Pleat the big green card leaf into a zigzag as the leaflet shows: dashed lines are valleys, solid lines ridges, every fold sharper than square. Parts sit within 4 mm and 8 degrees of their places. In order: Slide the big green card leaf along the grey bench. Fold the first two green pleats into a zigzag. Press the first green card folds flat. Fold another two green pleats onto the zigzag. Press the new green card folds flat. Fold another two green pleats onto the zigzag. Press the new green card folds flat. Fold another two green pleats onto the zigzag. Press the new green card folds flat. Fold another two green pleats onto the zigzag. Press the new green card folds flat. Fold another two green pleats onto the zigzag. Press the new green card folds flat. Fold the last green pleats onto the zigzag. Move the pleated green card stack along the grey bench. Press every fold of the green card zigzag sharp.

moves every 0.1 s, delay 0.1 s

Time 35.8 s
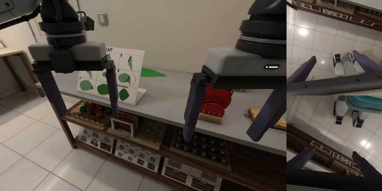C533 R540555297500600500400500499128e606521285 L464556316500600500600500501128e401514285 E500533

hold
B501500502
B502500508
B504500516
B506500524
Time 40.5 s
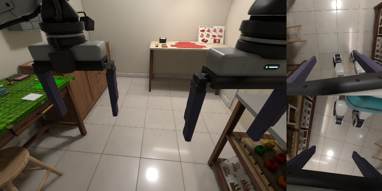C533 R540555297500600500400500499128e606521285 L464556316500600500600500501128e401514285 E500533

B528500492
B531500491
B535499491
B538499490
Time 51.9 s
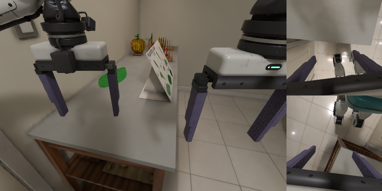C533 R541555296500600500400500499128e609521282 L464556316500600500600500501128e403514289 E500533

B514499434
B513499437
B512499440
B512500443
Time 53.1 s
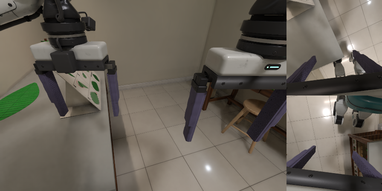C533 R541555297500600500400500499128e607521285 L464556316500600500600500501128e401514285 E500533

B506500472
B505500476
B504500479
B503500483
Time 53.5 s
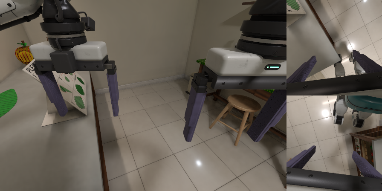C533 R541555297500600500400500499128e607521285 L464556316500600500600500501128e401514285 E500533

R499500500 L499500499 B503500487
L499500500 B502500491
B501500494
hold
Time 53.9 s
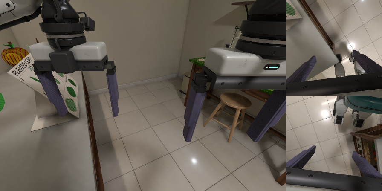C533 R540555297500600500400500499128e606521285 L464556316500600500600500501128e401514285 E500533

hold
hold
E503500
E521503
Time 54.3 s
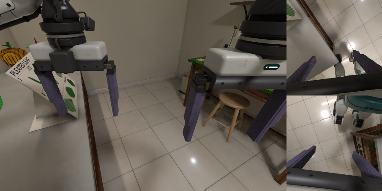C533 R541555296500600500400500499128e607521285 L464556316500600500600500501128e401514286 E500533

E552508
E584512
E605515
E607515
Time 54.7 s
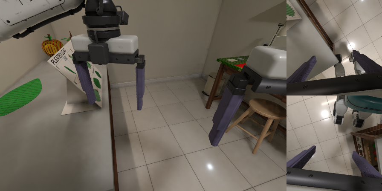C535 R555554285500600500403500523128e616521258 L486555323500600500597500477128e417514308 E514535

E589513
E556508
hold
hold
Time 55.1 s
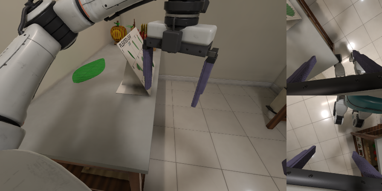C538 R571553263500600500417500556128e619520216 L519554322500600500583500444128e450513333 E534538

hold
hold
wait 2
R493503502499503503460e499496500 L488503509500492499460e481496499
R485506504498506505460e498492499 L475506518501484498460e463492497
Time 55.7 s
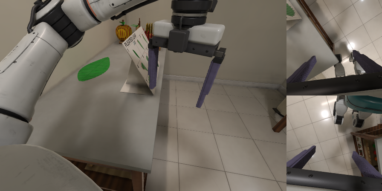C538 R572553262500600500418500557128e619520214 L521554322500600500582500443128e452513334 E536538

R482507505498507506460e497490500 L470507521501482497460e458495495
R483507505498507506500e497492500 L471507521501482497500e462502496
R483507505498506506460e498497503 L472507521501482498500
R483507506497506507460e499501505 L472507521500482498460
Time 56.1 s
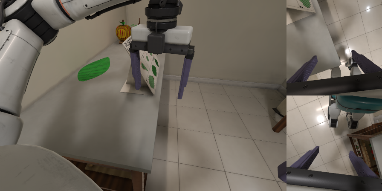C538 R564556264490599497425495566083e617516214 L508557332504600502595496469098e431512332 E536538

R483507506497507507478e499504507 L471507522500482498460
R483507505498507506500e500505506 L471507522501482498473
R483508505498507506500 L471507521501482498500
R483507505498506506500 L472506521501482498500
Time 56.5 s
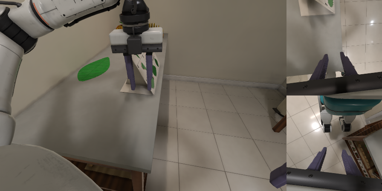C538 R556560266480598494433491574053e617518217 L495561341507600505600493497042e418518329 E536538

R483507505498506506500 L472507521501482498500
R483507505498507506500 L471507521501482498500
R483507505498507507500 L471507522501482498500
R483507506498506507500 L471507522501482498500
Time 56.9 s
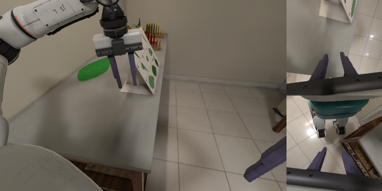C538 R549563268471595493442488581053e617521220 L482564350510599508596489524042e407524325 E536538

R483507506497506506500 L471507521501482498500
R483506506497507506500 L471507521502482497500
R483506506498507506500 L471507522502482497500
R483507505498507506500 L472507522501482498500
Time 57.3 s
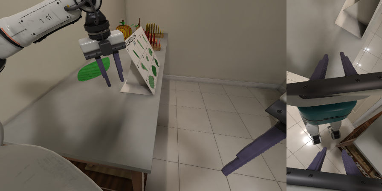C538 R541566271461592493452487587053e616524223 L469567360511599513585484550042e399530320 E536538

R483507505498507506500 L472507522501482498500
R484506506498507506500 L471507522501482498500
R484506506498506506500 L472506522501482498500
R483507506498506507500 L474507523501482498500
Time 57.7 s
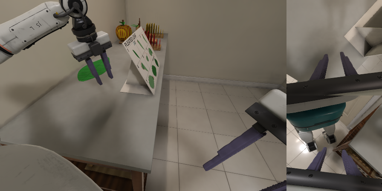C538 R533569273453588494463486592053e616527225 L456570370510598517567481571042e394533316 E536538

R483507506498507507500 L474507524501482497500
R484506506498507506500 L475507525502482497500
R483506506498507506500 L476507526502482498500
R483506506497507506500 L477507527502483498500
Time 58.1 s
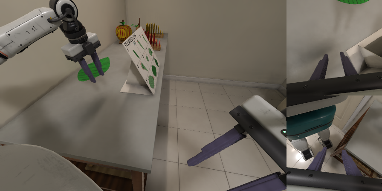C538 R527571276445583496472486595053e616530226 L446573379510597520547477585042e392535314 E536538

R484506506497506506500 L476509533505487498500
R484506506498506506500 L474509539509491498500
R484506506498507506500 L474509542511493499500
R484506506498507507500 L476509543512493499500
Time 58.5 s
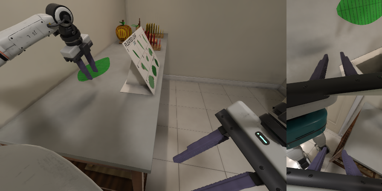C538 R519574278437578498483488598053e615534228 L435577394508595529528470591042e391536314 E536538

R484507507498507507500 L479510545512493499500
R483507507498507506500 L480509546512494499500
R483506506498506506500 L481509546512494498500
R484505506498506506500 L482509546512493498500
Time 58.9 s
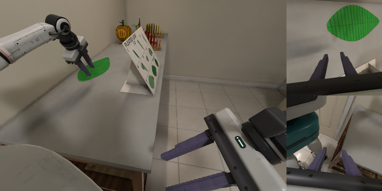C538 R511577282429571503496491600053e614540230 L424581416506588547516453587042e393537316 E536538

R484506507497507506500 L482509547511493499500
R484506507497507506500 L483509547511494499500
R484506506498507506500 L483509546512494498500e519496514
R485506506498507506500 L482508545512493499500
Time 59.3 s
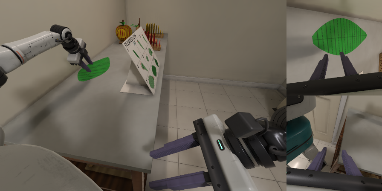C538 R504580284424564508507496600053e613543232 L415586436503580560506440579042e401536322 E536538

R486506506498506506500e499505502 L483505543511493499500
R487505506498506505500 L486507539510495499500
R490503504499504504500 L489505529508496499500
L495502514
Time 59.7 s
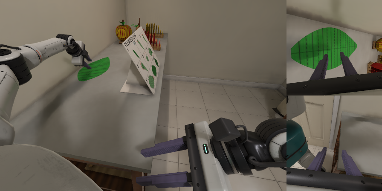C538 R498582287420559513515499599053e612545233 L409589452498571571499429571042e411538329 E536538

hold
R500500500
hold
hold
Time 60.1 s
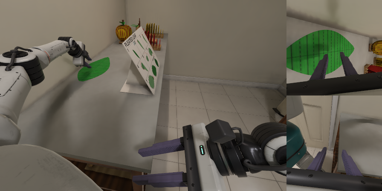C538 R497583287419557514517500599053e612546234 L407589455497568573497427568042e416539331 E536538

hold
L501500500
hold
hold
hold
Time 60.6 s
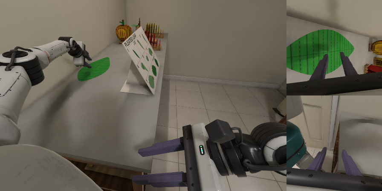C538 R497583287419557514517500599053e612546234 L407589456497568573497427568042e416539331 E536538

L496508499
L492515499
L490517499
L492516499
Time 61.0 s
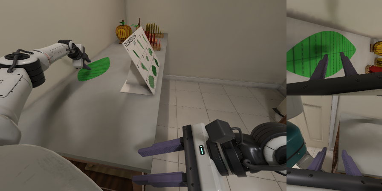C538 R497583287419557514517500599053e612546234 L405593455497568573497427568042e416541331 E536538

L495514499
L499510499
L503505491498501500500
L505504480496501500500
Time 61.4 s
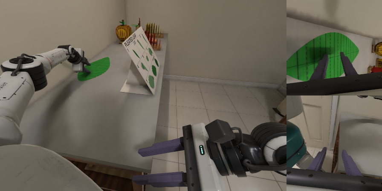C538 R497583287419557514517500599053e612546234 L404598454498569573498427569042e413543330 E536538

L507504467493500500500
L511505457491500500500
L514505454490500500500
L514505454491500499500
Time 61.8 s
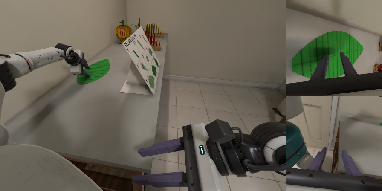C538 R497583287419557514517500599053e612546234 L409599437498576565498435576042e398539320 E536538

L515505455491500499500
L516505455491500500500
L517505455491500500500
L517505454490500499500
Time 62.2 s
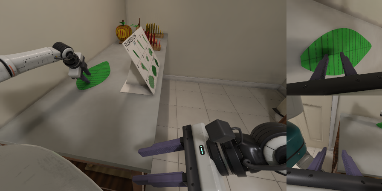C538 R497583287419557514517500599053e612546234 L416599418498583555497445583041e389540311 E536538

L517506454490500500500
L517505455491500500500
L517506455491500500500
L518506456490500499500
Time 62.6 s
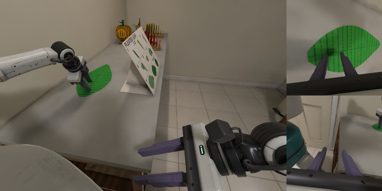C538 R497583287419557514517500599053e612546234 L424600399498589545497455589041e384541305 E536538

L519506456490500499500
L518506456491500500500
L515505464492500500500
L511505474493500499500
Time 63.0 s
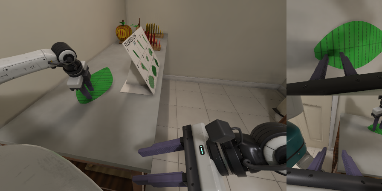C538 R497583287419557514517500599053e612546234 L430601383498594535497465593042e383541303 E536538

L506504486
L502504494498500500500
hold
L500503499
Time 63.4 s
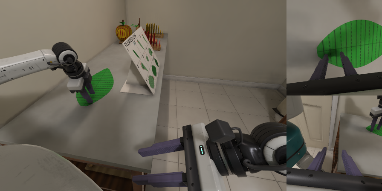C538 R497583287419557514517500599053e612546234 L433602378499595531497469595042e382541302 E536538

L500502499
L500496499e500503499
L499490503e501502501
L498490519501501500500e506498508
L496494535502501500500
